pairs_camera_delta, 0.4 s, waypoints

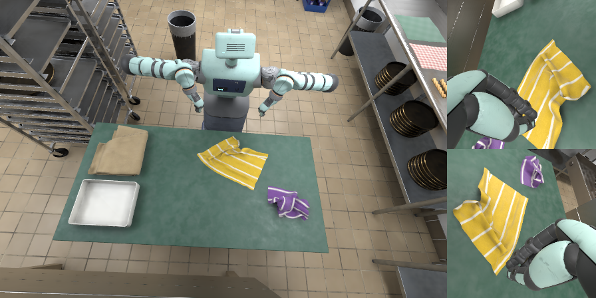R -132 -206 1011, -20 28 94, 65 75 -8, 0, tips 12 35 104, 19 42 105, 3 41 105. L 204 -187 1027, 8 30 95, 73 -67 15, 0, tips 12 -37 103, 19 -43 105, 4 -41 105. Base. Camera 1147, 7 -43 -90

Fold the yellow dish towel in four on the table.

R: position x=+0 y=+0 z=+0 thumb thumb_x=+1 thumb_y=+2 thumb_z=-1 index index_x=+0 index_y=-2 index_z=+0 middle middle_x=+0 middle_y=-1 middle_z=+0 | L: position x=+0 y=+0 z=+0 thumb thumb_x=+0 thumb_y=-2 thumb_z=-1 index index_x=+0 index_y=+2 index_z=-1 middle middle_x=+0 middle_y=+0 middle_z=+0 | base forward=+11 left=+1 turn_left=-4.1
